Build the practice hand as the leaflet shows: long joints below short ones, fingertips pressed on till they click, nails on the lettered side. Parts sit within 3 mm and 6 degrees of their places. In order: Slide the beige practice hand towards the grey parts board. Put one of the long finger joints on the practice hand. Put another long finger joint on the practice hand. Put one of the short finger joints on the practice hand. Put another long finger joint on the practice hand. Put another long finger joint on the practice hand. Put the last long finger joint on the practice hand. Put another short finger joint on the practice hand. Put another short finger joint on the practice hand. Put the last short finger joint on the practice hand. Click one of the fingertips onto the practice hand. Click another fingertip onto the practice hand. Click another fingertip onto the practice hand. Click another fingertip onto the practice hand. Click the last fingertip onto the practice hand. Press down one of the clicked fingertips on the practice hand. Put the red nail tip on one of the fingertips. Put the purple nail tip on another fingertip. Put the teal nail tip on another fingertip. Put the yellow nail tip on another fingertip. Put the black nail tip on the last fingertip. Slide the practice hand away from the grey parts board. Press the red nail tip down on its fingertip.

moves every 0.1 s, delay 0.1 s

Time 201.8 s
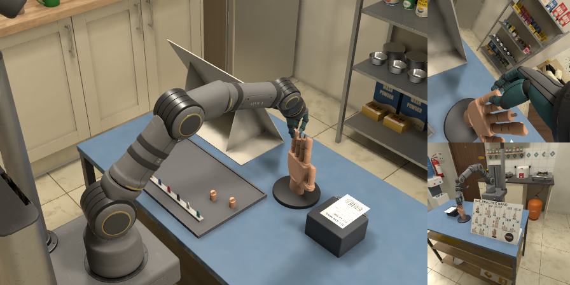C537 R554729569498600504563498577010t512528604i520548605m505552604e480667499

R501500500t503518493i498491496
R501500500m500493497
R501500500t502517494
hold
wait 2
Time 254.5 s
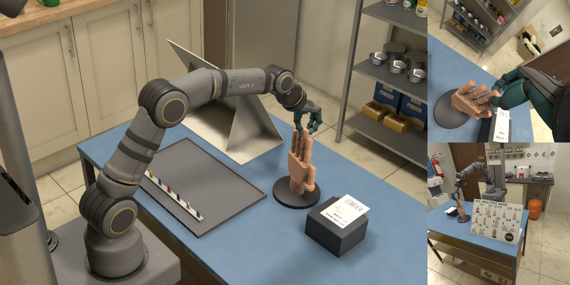C537 R560721559500600499592500539011t513526604i520550605m506551605e471663504

R500500499500508500500
hold
R501500500500503500500
hold
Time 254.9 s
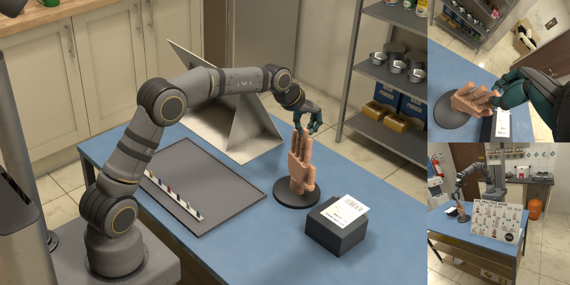C537 R560721559500600500595500531011t512526604i519550605m505551605e470663505

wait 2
Rt501511497i499495498m500494498
Rt500504499i500498499m500498499
Rt500499500i500501500m500501500
R500500499t500499500i500501500m500501500
Rt500499500i500502500m500502500
Rt500498500i500503500m500502500
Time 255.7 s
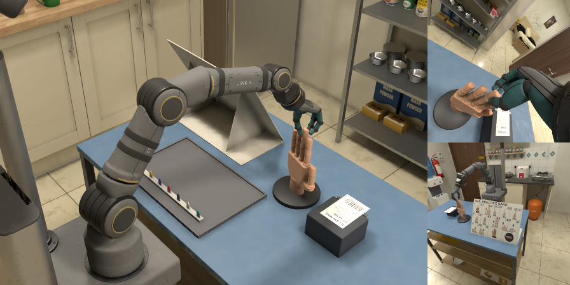C537 R560721559500600500595500530015t512524604i520551605m505552605e470664505

Rt500494500i500508500m500507500
Ri500508500m500507500
Rt500497500
hold
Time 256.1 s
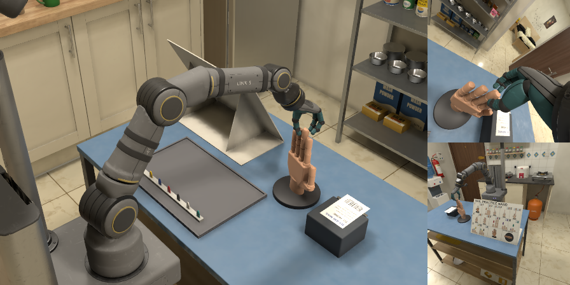C537 R560721559500600500595500530026t512519604i520558605m505558605e470664505

R501499500
R501495500
R500491500m501500500
R500485501
R499482502500498500500
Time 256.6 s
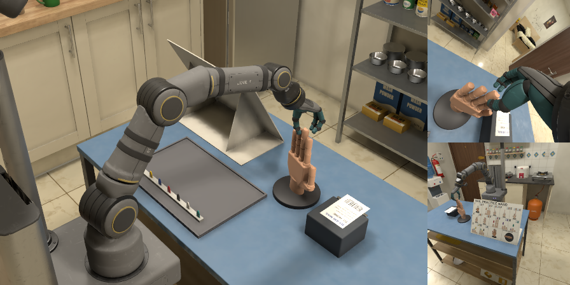C537 R560720559500600500595500530028t512519604i520560605m505560605e470664505

R497485508500495500500
R495492513500493501500
R495502515500491501500
R496510513500491500500
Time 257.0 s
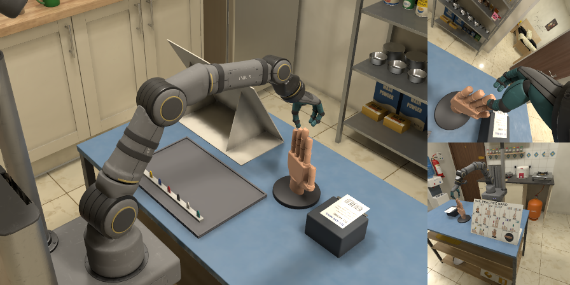C537 R559715561500600500594500534028t512519604i520560605m506560605e470663505

R497518508500493500500
R499523504500495500500
R500522501
R500518500
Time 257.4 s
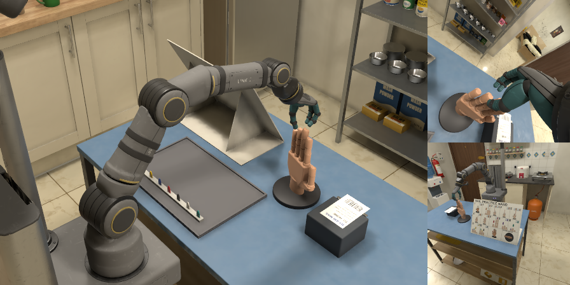C537 R558720564500600500591500541028t512519604i520560605m506560605e471664506

hold
hold
R500502500
hold
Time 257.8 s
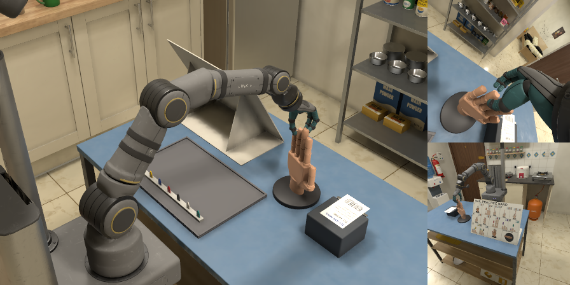C537 R558724564500600500591500542028t512519604i520560605m506560605e472665506

hold
hold
Rt501502500i500498500m500497500
Rt501508500i500493500m500495500
Rt500504500i500490500
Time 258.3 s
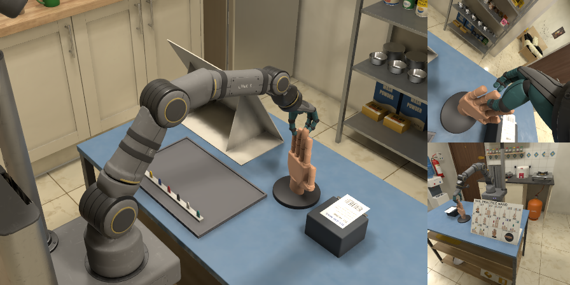C537 R558724564500600500591500542026t512520604i520559605m506558605e472665506

Rt500504500i500496500m500495500
Rt500498500i500496500m500495500
R501500499t500499500i500501500m500499500
Rt500506499i500497499m499499499
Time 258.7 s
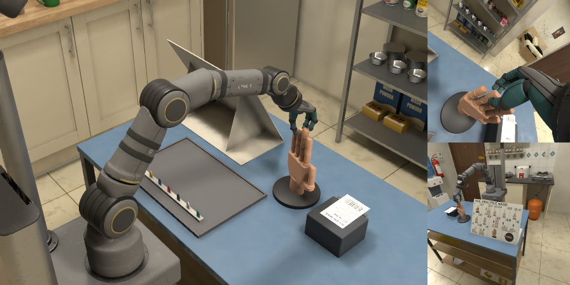C537 R557724564500600500591500542016t513523604i520552605m506553605e472665506

Rt501516496i499492498m499494497
Rt502524491i498488496m499490495
hold
Rt502522491i498489496m500491496
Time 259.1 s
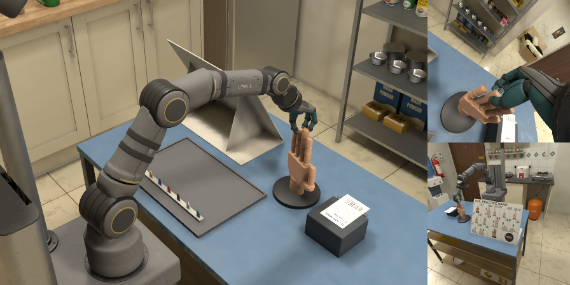C537 R557724564500600500591500542011t513527604i520549605m505551604e472665506

R501499500500503500500
R501499499500506500500
R500499499500508500500
R500499499500509499500
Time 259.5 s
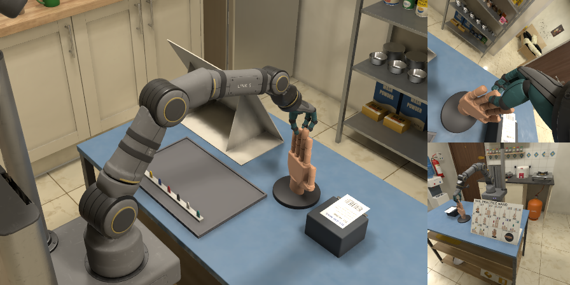C537 R557724564500600500592500539011t513527604i520549605m505551604e472665506

R500499499500509500500
R500499499500507500500
Rt503520492
hold
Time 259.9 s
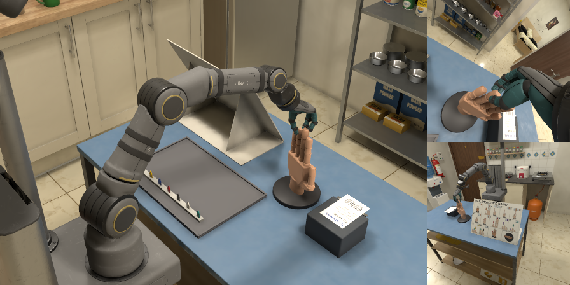C537 R557724564500600500595500531011t512527604i520549605m505551604e470665508

R500500499500501500500
hold
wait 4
Rt501510497i499495498m500495498
Rt499500500i500499500m500499500
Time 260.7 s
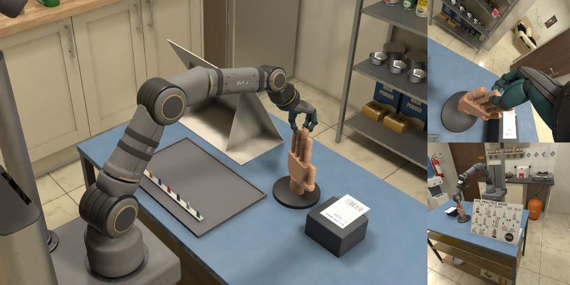C537 R557724564500600500595500530011t513527604i520549605m505551604e470665508

Rt500499500i500501500m500501500
Rt500499500i500502500m500502500
R500500500t500499500i500502500m500502500
Rt500498500i500503500m500503500
Rt500493500i500508500m500507500
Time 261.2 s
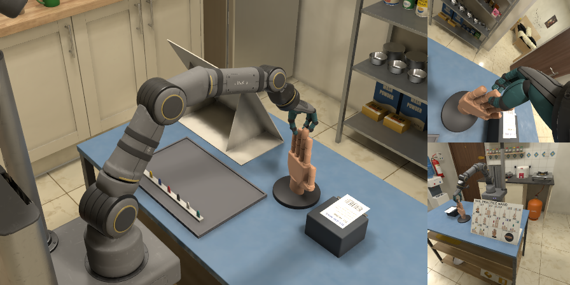C537 R557724564500600500595500530016t513525604i520552605m506554605e470665508

Rt500494500
Rt500496500i500505500m500503500
hold
R501497499
R501493499
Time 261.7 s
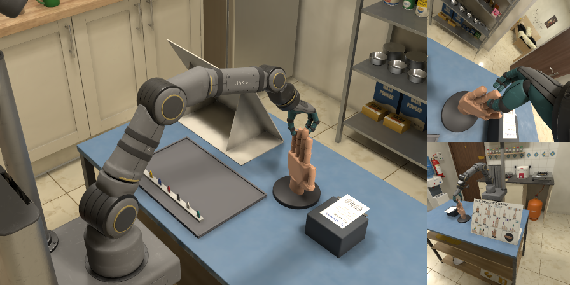C537 R557724564500600500595500530028t512519604i520559605m506559605e470665509

R501487499
R501481499500501500500
R504477495500502500500
R509475489500504500500
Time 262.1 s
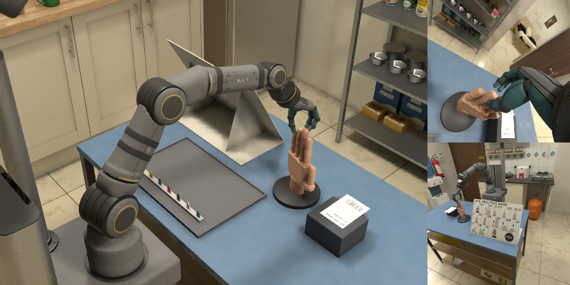C537 R557721564500600500596500530028t512519604i520559605m506559605e470665508

R517475480500507500500
R525475470500510500500
R532478462500512500500
R534483459500513500500
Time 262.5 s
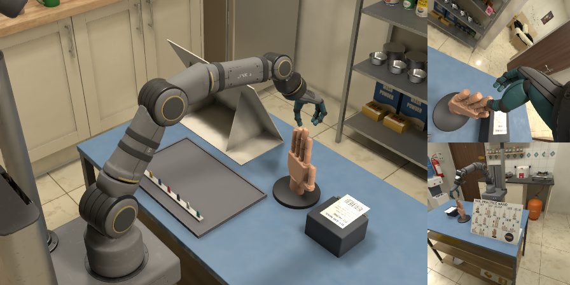C537 R562714559500600500597500523028t512519604i520559605m506559605e471665507

R533489461500512500500
R529495466500510500500
R523499473500508500500
R516501480
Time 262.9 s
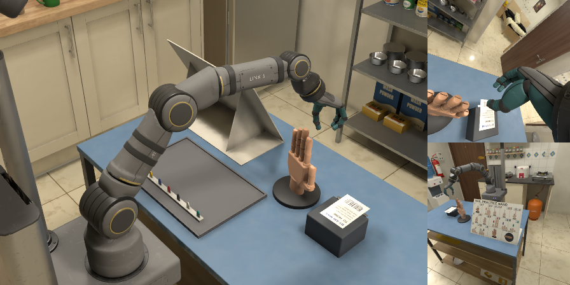C537 R572709547500600500599500510028t512519604i520559605m506559605e477668505

R510501488500503500500
hold
hold
hold
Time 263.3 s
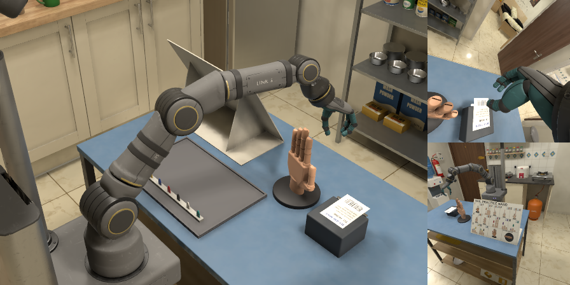C537 R576710542499600500600501506028t512519604i520559605m506559605e479669504

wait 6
R500499499
hold
hold
R496498501
R490496503
R478494507
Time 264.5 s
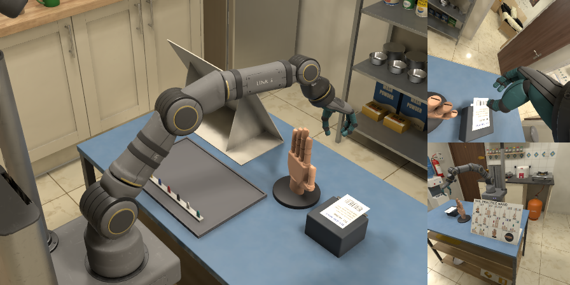C537 R575709542500600500600500506028t512519604i520559605m506559605e479669504

R466492511
R452492515
R441492519
R433495522
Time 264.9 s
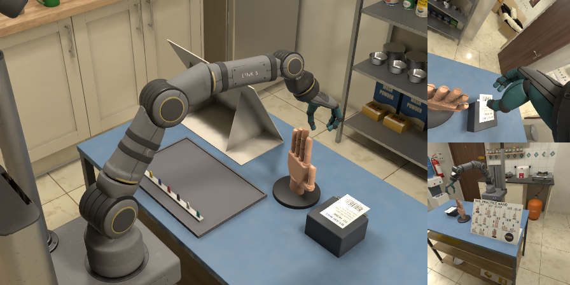C537 R564707546500600500600500506028t512519604i520559605m506559605e472663504

R430498523
R428503523
R428507523
R428510523
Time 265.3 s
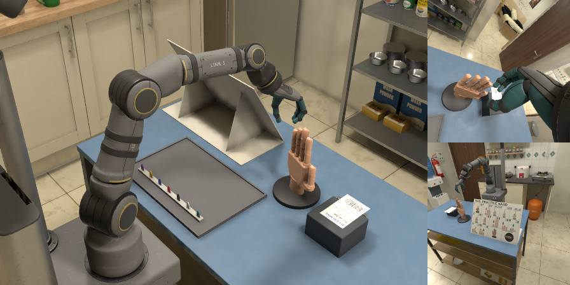C537 R542707553500600500600500506028t512519604i520559605m506559605e457655500

R428513523500498500500
R429516523500495500500
R430519523500491500500
R431522523499488501500
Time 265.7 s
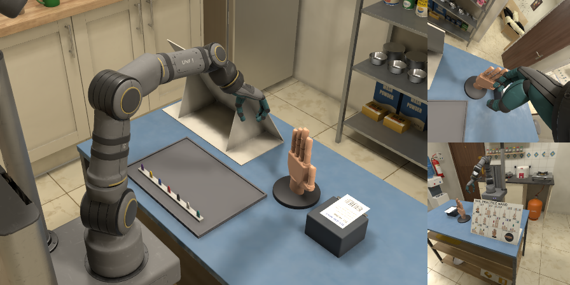C537 R520711561501600500600499509028t512519604i520559605m506559605e449652494

R431525523499487501500
R432527522500486501500
R433529521500486501500
R434532521500486501500
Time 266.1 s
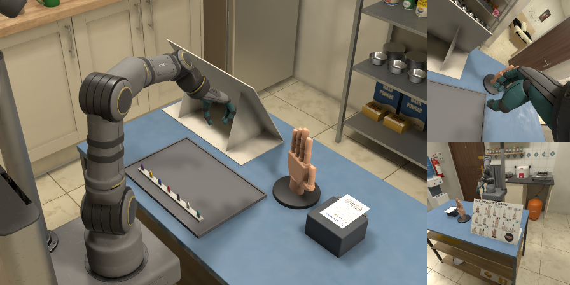C537 R498719568501600500597500522028t512519604i520559605m506559605e445650490

R435534521500486501500
R436536521500486500500
R437538520500486500500
R438540520500486501500
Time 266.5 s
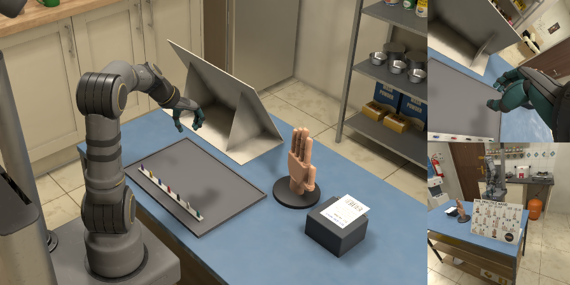C537 R477730575501600500593500537028t512519604i520559605m506559605e442651491

R439542519500486501500
R441544519500486501500
R443546518500487501500
R446545517500487501500
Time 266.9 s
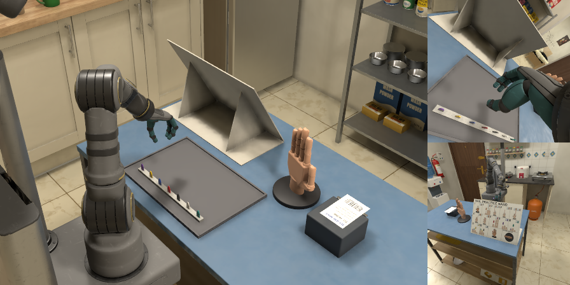C537 R458743581501600499586500550028t512519604i520559605m506559605e439653499

R451543516500488501500
R458538513501489500500
R467533510501491500500
R476524507501493500500
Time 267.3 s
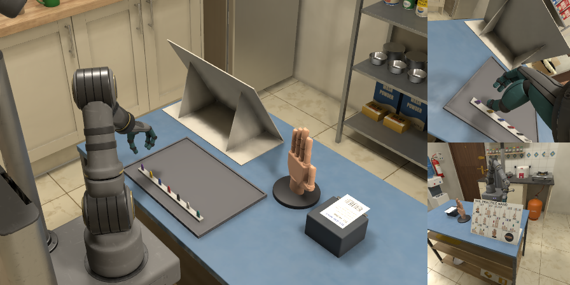C537 R443756586501600499579500561028t512519604i520559605m506559605e435657509

R484516505
R492509503500497501500
hold
hold
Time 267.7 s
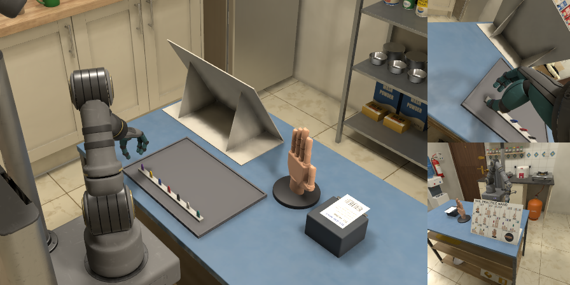C537 R437762588500600500576500565028t512519604i520559605m506559605e432660513

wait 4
R502499499
hold
hold
B500496500
B500486500
B499471500
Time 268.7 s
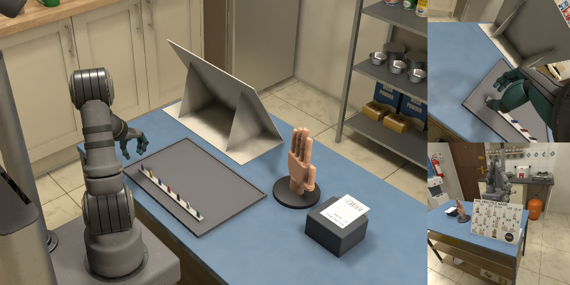C537 R438762588500600499576500565028t512519604i520559605m506559605e433661513

B499457501
B499448501
B499444501
B499444501
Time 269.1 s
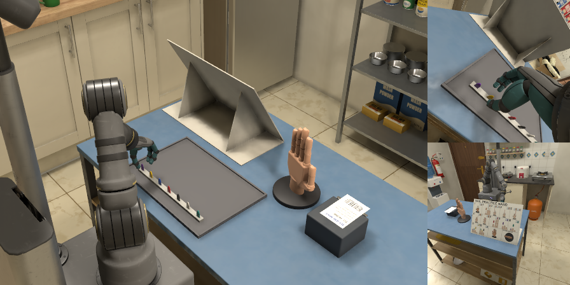C537 R448762574500600500576500565028t512519604i520559605m506559605e443660500

B500449501
B500458501
B499472500
B499487500
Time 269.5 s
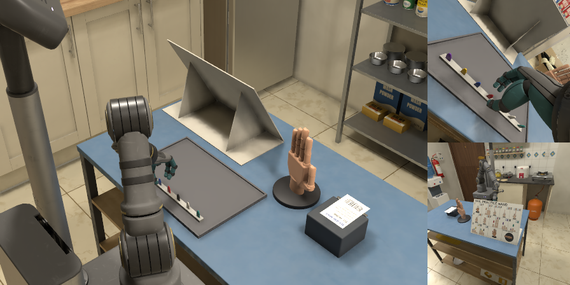C537 R462762557500600500575500566028t512519604i520559605m506559605e457661483

hold
hold
hold
hold
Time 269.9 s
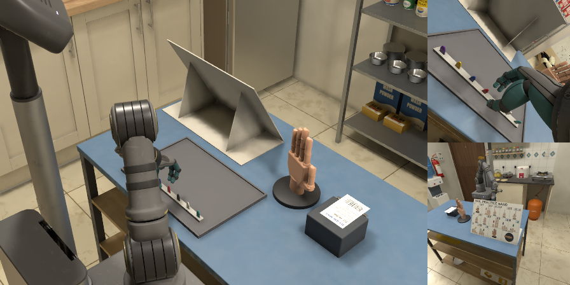C537 R463762555500600500575500566028t512519604i520559605m506559605e459661480

Rt504503501i498497500m498505501
Rm498509501
hold
Rt501501500i499499500
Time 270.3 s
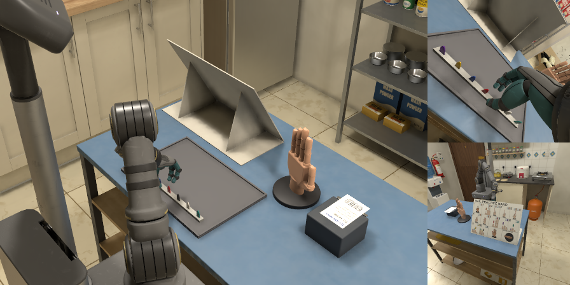C537 R463762555500600500575500566027t515520605i519557605m504563605e459661480

hold
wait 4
R503502502500501500500
R505504505501502500500
R507508507
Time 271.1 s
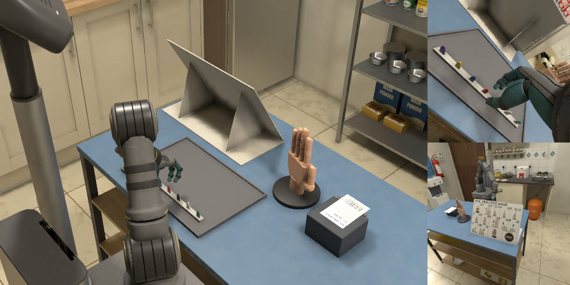C537 R464762555500600500575500566028t516521605i518557605m504568606e459661481

R507512508
R506515505
R504516503
R502514501
